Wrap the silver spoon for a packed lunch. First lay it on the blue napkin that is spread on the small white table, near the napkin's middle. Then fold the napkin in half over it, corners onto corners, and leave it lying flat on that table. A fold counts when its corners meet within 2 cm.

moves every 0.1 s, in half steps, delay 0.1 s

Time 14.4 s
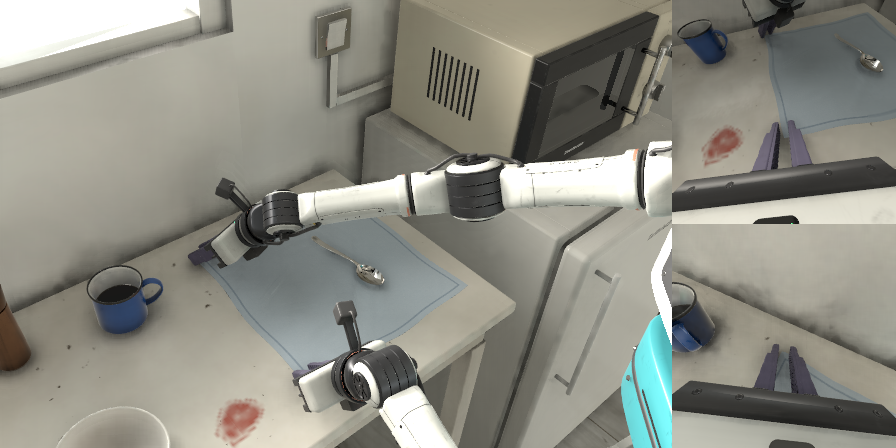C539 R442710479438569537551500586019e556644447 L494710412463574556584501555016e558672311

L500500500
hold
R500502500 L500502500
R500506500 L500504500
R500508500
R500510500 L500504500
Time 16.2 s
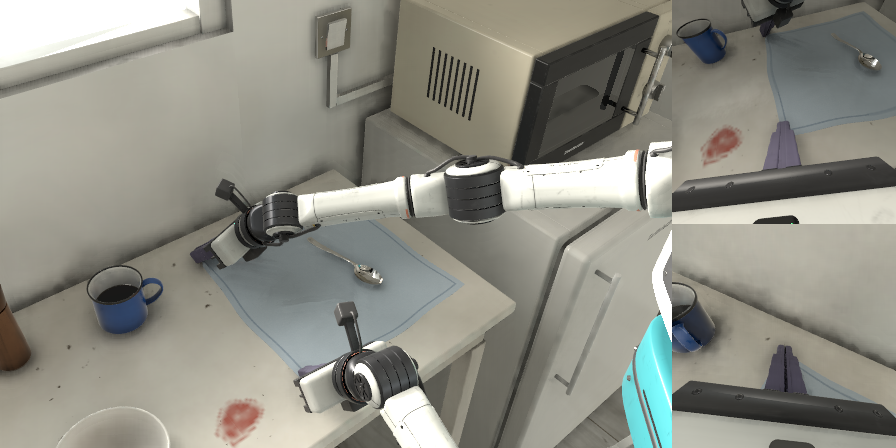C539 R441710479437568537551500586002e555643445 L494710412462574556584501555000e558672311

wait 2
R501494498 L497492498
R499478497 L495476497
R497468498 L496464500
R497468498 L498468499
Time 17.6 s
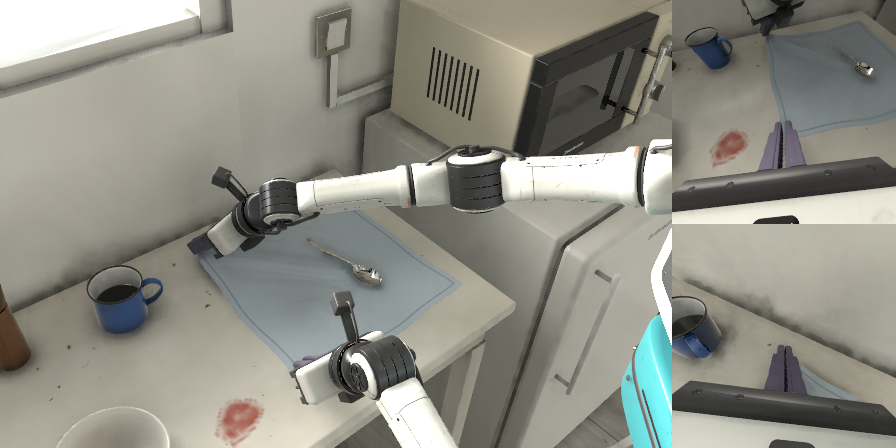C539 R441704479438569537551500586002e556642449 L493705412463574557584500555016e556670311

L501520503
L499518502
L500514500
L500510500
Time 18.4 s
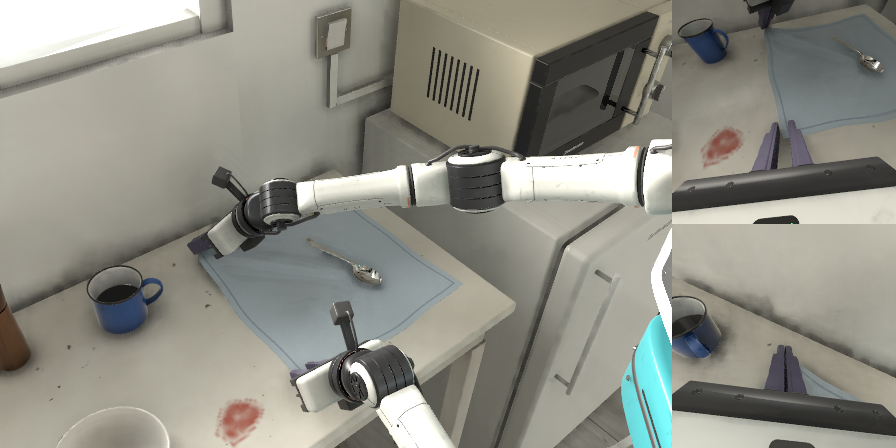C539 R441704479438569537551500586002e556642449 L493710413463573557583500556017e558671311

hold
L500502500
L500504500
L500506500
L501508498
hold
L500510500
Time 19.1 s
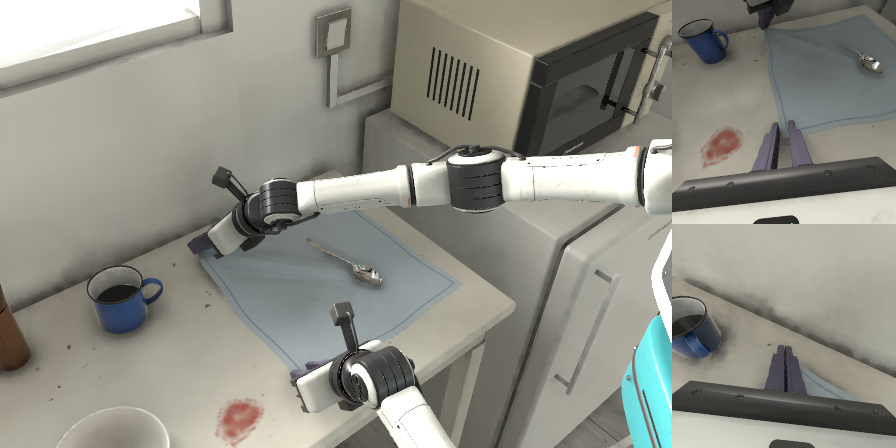C539 R441704479438569537551500586002e556642449 L493710413462573557583500555017e558671311

hold
L501510498
hold
hold
L501510498498500499483
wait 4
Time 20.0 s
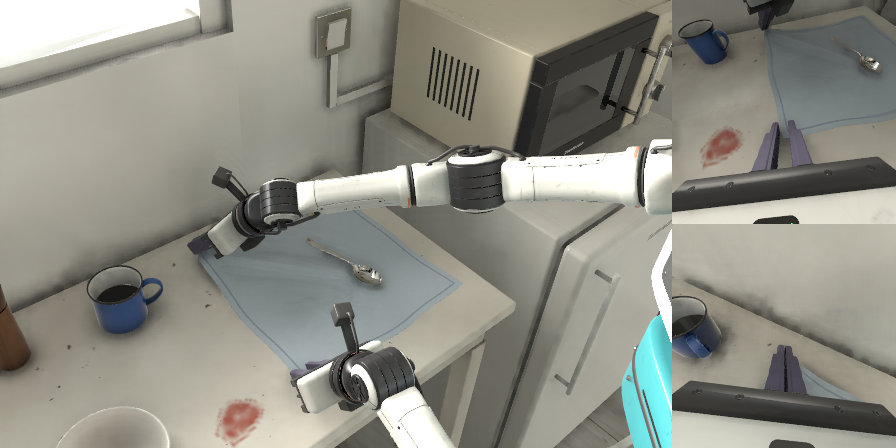C539 R441704479438569537551500586002e556642449 L493710413462573557583499555010e558672311

hold
hold
hold
hold
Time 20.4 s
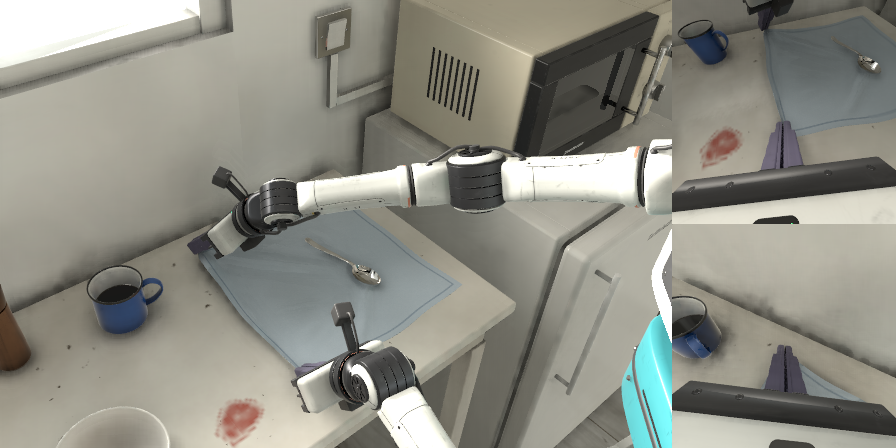C539 R441704479438569537551500586002e556642449 L493710413462573557583500555002e558672311

R495496497 L494498494
R491488492 L487482490497500498500
R489478487500502500500 L479458488498502499500
R489470487500506500500 L481440489500504500500
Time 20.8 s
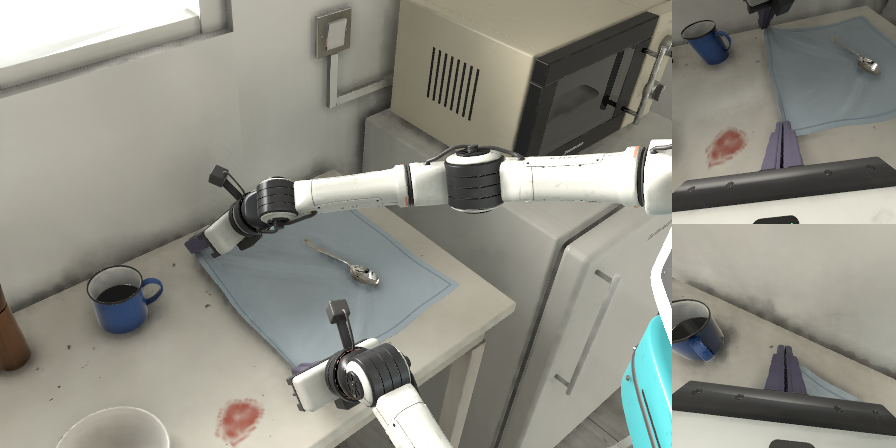C539 R440702478438569537551500586002e556641448 L491707412463574556583500555002e557671311

R497454494499510497500 L490430494502508501500
R507442504499514497500e492468509 L504430505503514502500
R528444523499518497500e507472539 L526438522507516504500
R544454535498520496500 L544452535507516504500
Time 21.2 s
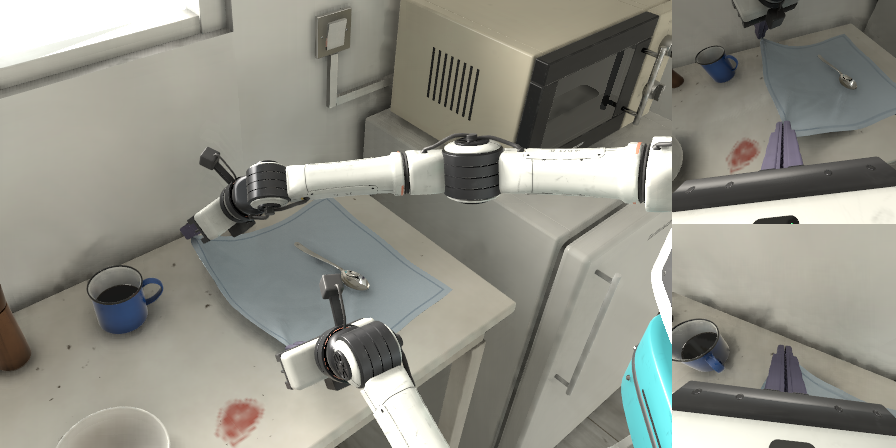C539 R440691477442570542558500581002e554636447 L491693411467572561587500549002e552665309

R554464546497518498500 L555462544507514504500
R556470547497516498500 L557466545507514504500
R552476542498514496500 L553474540506512501500
R543480534499512497500 L544480532506510501500
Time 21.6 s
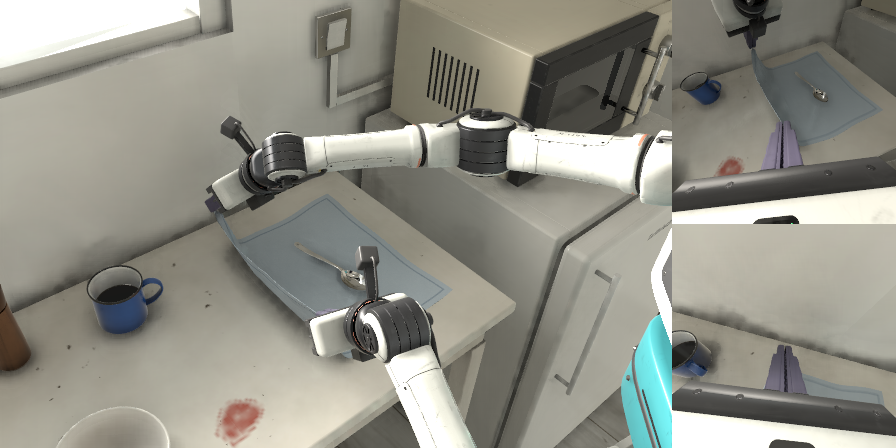C539 R452683486449571548569500573002e560633460 L502684421471568568592500539002e552666311

R533484526498510499500 L534484525503508502500
R524490519498506499500 L524488519502506501500
R513496510 L513494510
R502500504501502498500
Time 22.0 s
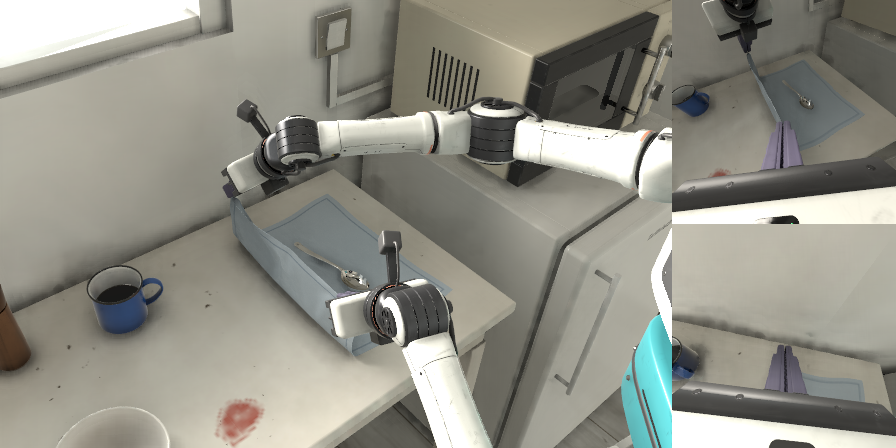C539 R458680491452572550573500569002e564632467 L509681425474566570594500535002e553666313

R500500500
hold
hold
hold
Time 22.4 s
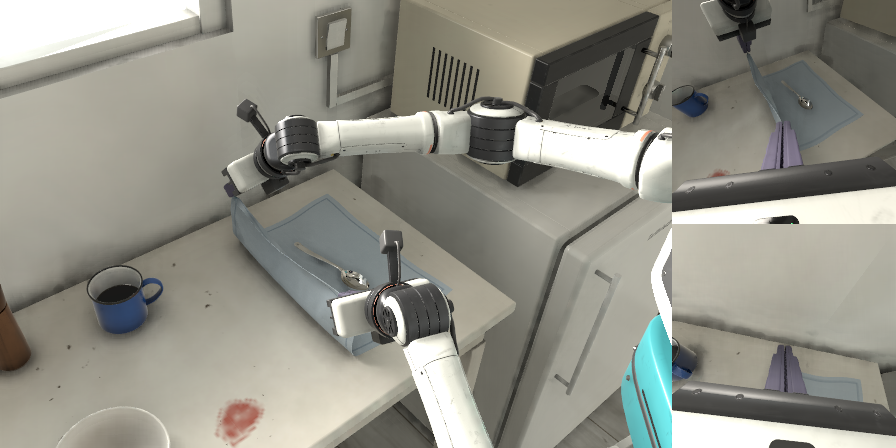C539 R458680492453572551573500568002e564632467 L509681426474566571594500534002e553666314

hold
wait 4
R512500512498504499500 L512500512503504502500
R525500524498510499500 L526498522506508501500
R540502535498514499500 L543496537511512502500e518516513
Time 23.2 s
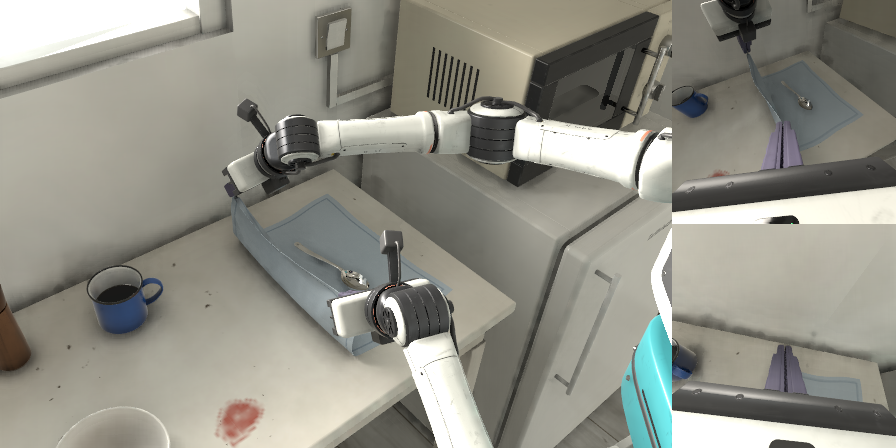C539 R459680492454573551574500567002e565632467 L510681426475565572594500533002e553666314

R549502543497518498500 L554494546512514503500
R558504552497522498500 L560498551512516503500
R561506554497524498500 L564502553514516504500
R561514554497522498500 L564512553514516504500
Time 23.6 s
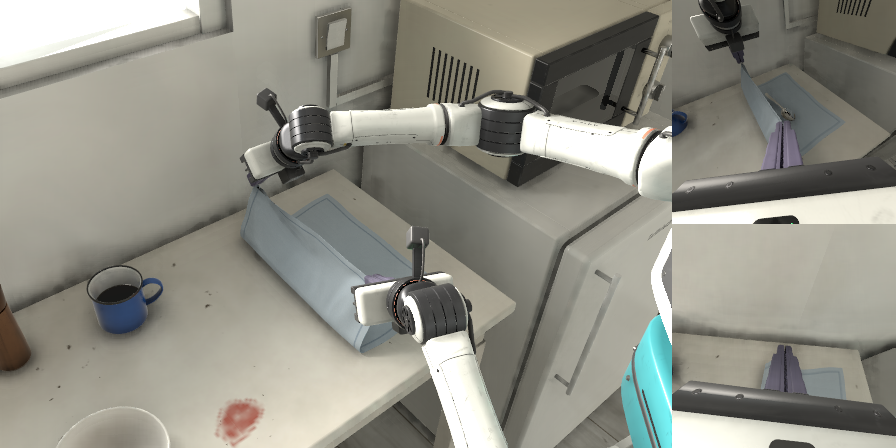C539 R469681502462574555582500557002e570632473 L521680436481559579597499523002e557669317

R560522551497522498500 L563516551512516503500
R559530550497522498500 L561526547511516502500
R556534547497520498500 L561532547511514502500
R554540546497518498500 L555540544511512502500
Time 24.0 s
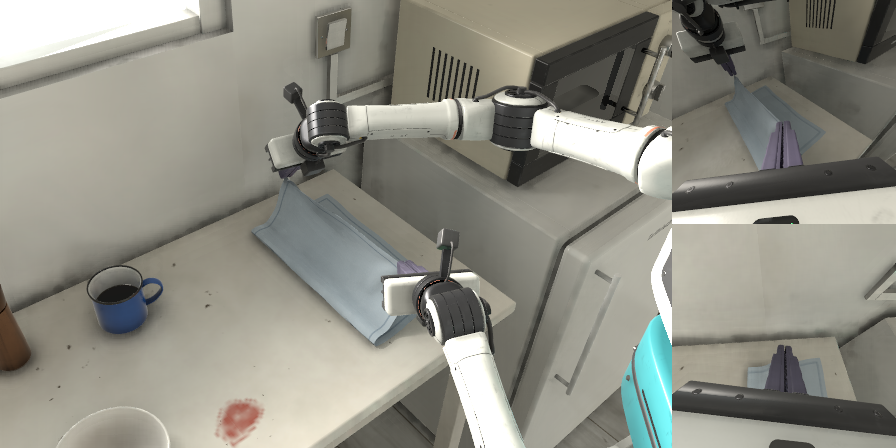C539 R483685513472576559590500543002e577633478 L535684447490551586599500512002e562673320

R551544544497518498500 L554544543511512502500
R548550542498518499500 L551548539509512501500
R544554540498516499500 L549552535507512500500
R538552534498512499500 L541550529507510500500
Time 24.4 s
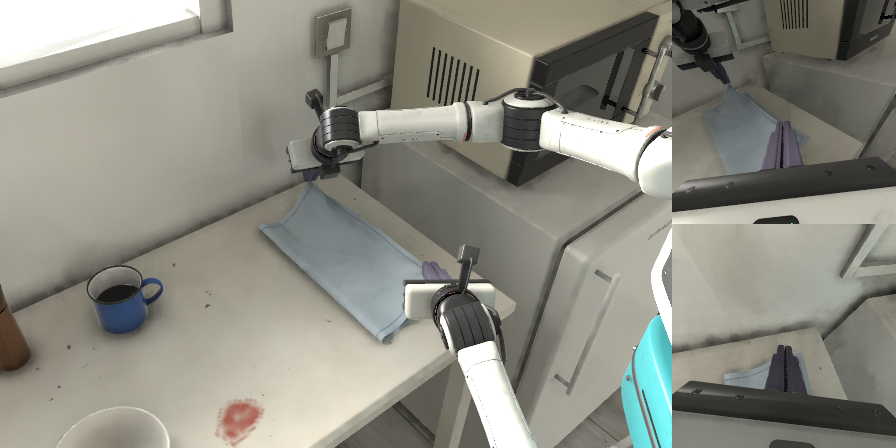C539 R494695523481577560595500530002e582635481 L547694456498544590600500503002e568675324

R529546526498510499500 L532548521505508499500
R522540522498508499500 L526540515504506500500
R518534517500506500500 L521534512504504500500
R514526513500504500500 L516526509
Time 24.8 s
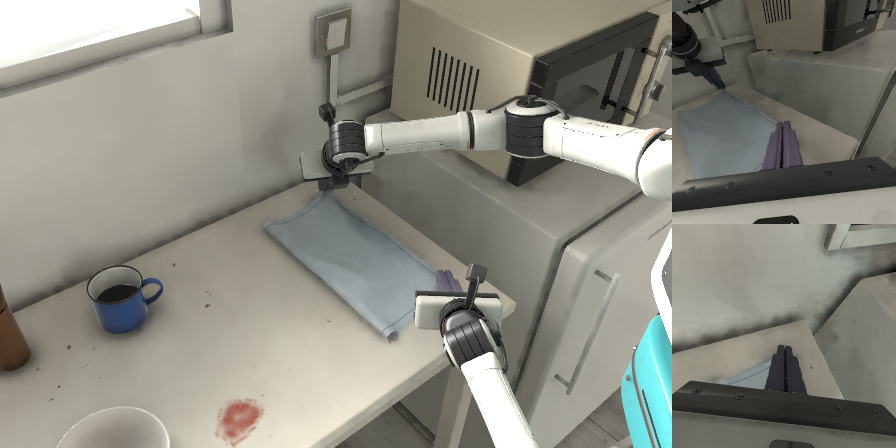C539 R501705529486579560598500522002e584638481 L554704462503540592600500496002e571676327

R508518509500504500500 L512518507500502500500
R504510505 L507508504500502500500
hold
hold
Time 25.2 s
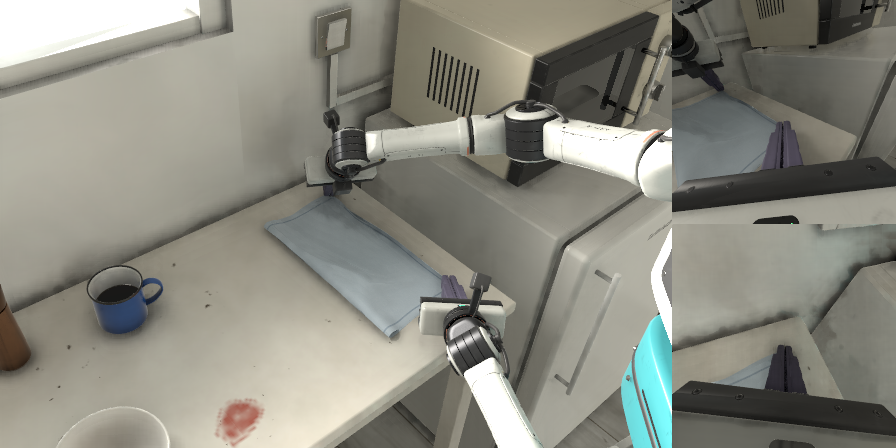C539 R503709531488579561598500519002e584640481 L557708463504539592600500495002e572676329

hold
R500500500500500500540 L501500498500500500540
R500500500500500500540 L501500498500500500540
R500500500500500500540 L500500500500500500540
R499500502500500500540 L500500500500500500540
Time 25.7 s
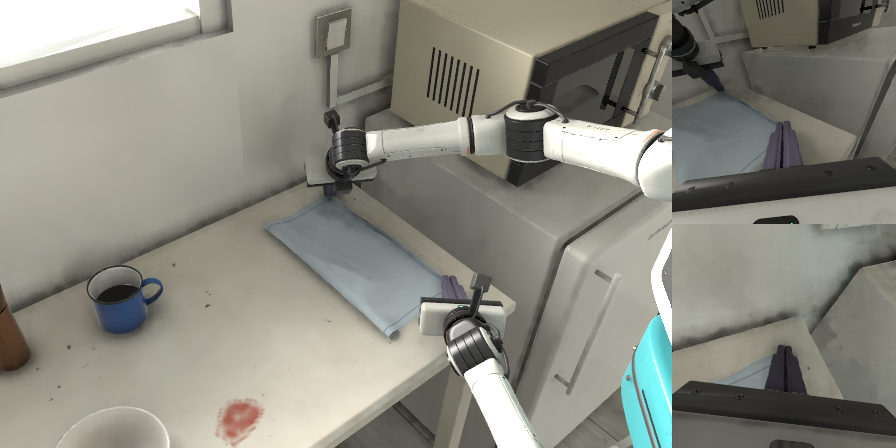C539 R503709531488579561598500519002e584640481 L557708463504539592600500495002e572676328

R499500502500500500538 L500500500500500500540
L500500500500500500525
hold
hold
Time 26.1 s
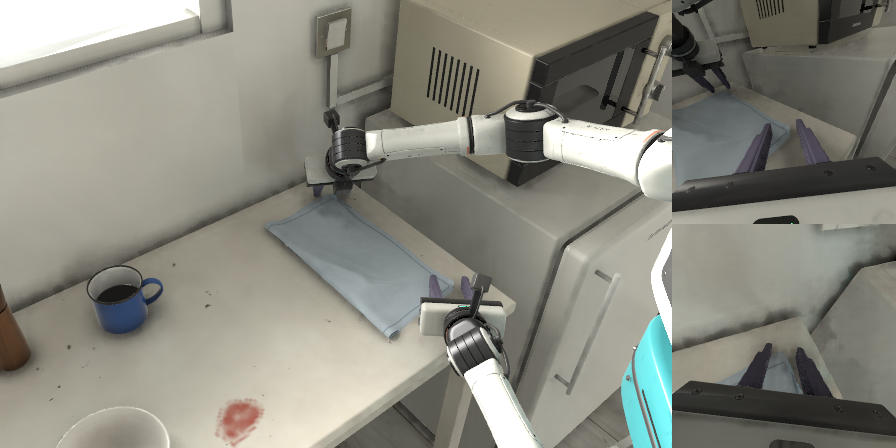C539 R503709531488579561598500519045e584640481 L557708463504539592600500495045e573676328

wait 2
R500492500 L500494496
R500480500 L499484490e489498487
R501462498 L499472481e485500478
R499448495 L499458474e487506471
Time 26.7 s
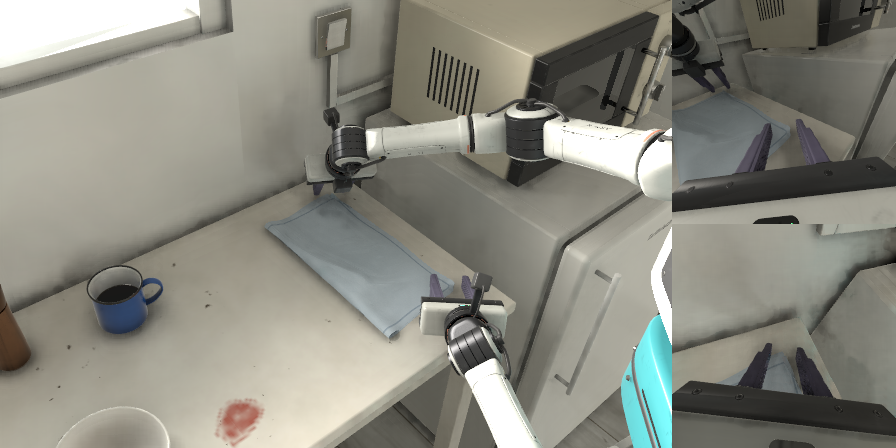C539 R503707531488579561598500519045e584639481 L557707462504539592600500495045e572676327

R498436483 L497448461e489510463
R496428463 L497440450e488510454
R496426451 L498442443e489508452
R496438447 L498450448e488504456
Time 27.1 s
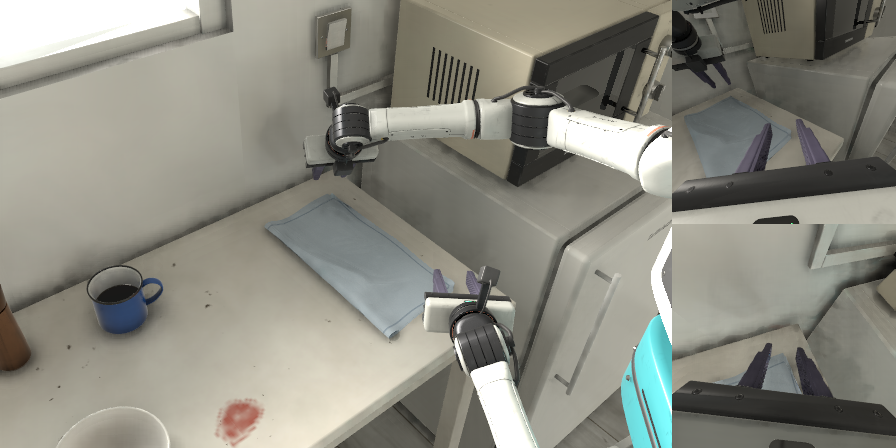C539 R502694527488579561598500520045e586635483 L556696454504539592600500495045e569678319

R495454453 L499460458e491502464
R495466465 L499470467e492500474
R497478477 L500484479e495500485
L500494493e496500495
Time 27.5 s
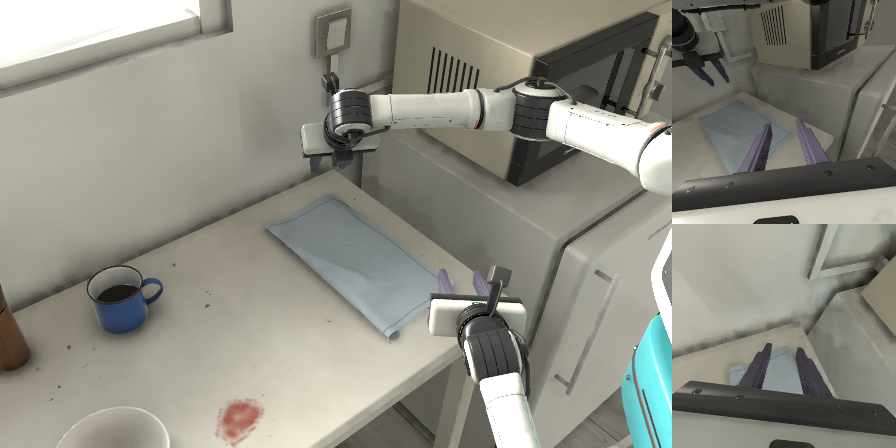C539 R502683517488579561598500520045e585632484 L556687444504539592600501496045e567679311

L500498500e497500501
Le499498502
R500500500 L500500500500502500500
hold
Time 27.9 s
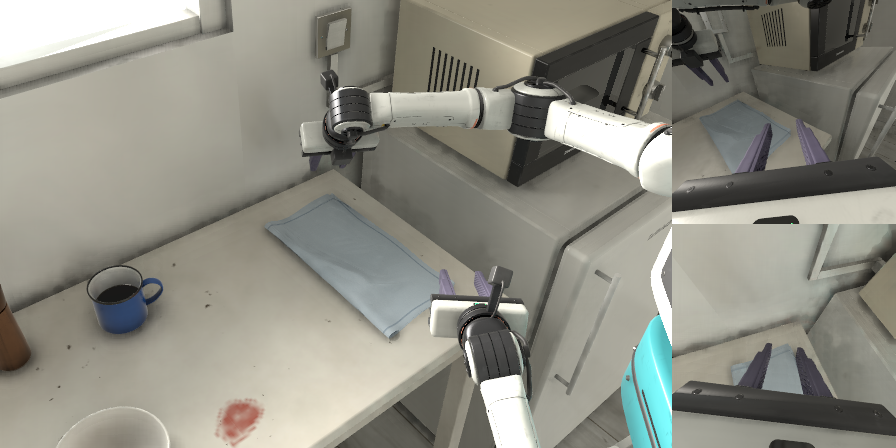C539 R501682516488579561598500519045e584631483 L556686443504539592600500495045e567679310

hold
hold
hold
hold
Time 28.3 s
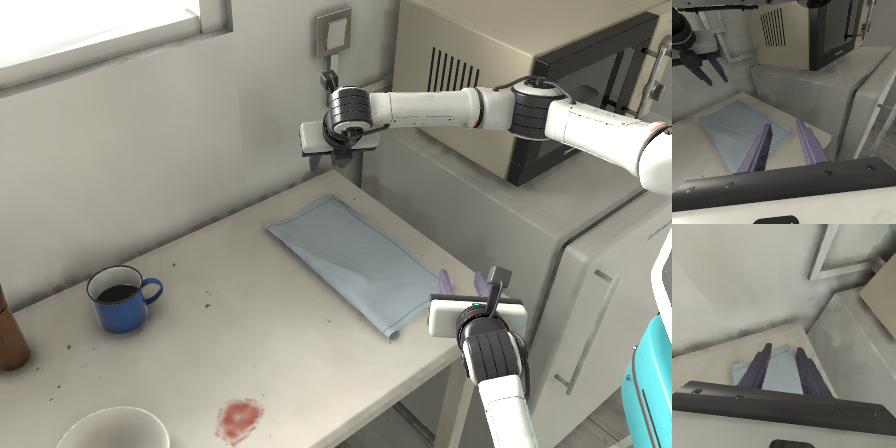C539 R501682516488579561598500519045e584631483 L556686443505539592600500495045e566679310

hold
hold
hold
hold
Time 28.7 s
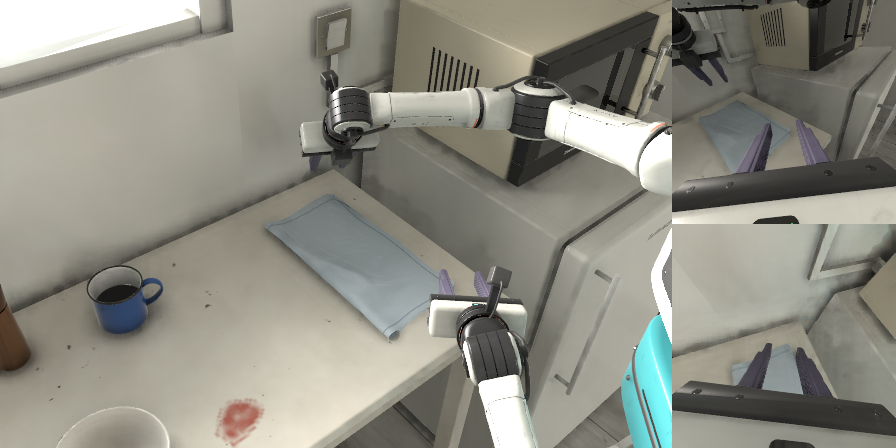C539 R501682516488579561598500519045e584631483 L556686443505539592600500495045e566679310

hold
hold
hold
hold
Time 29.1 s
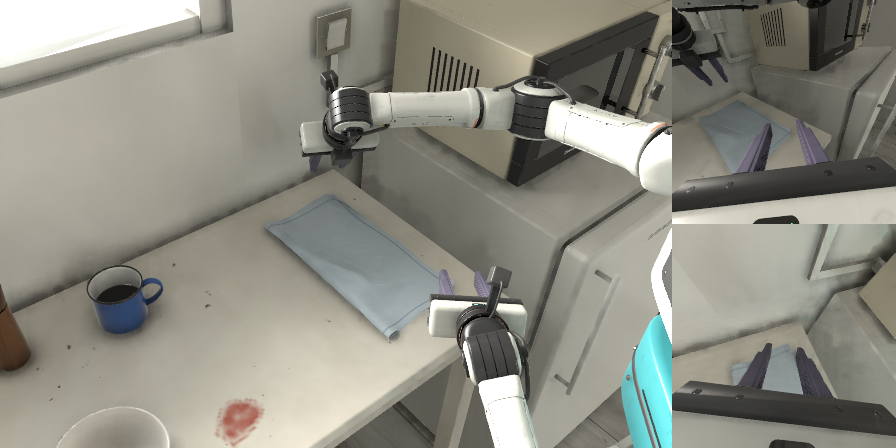C539 R501682516488579561598500519045e584631483 L556686443505539592600500495045e566679310

done
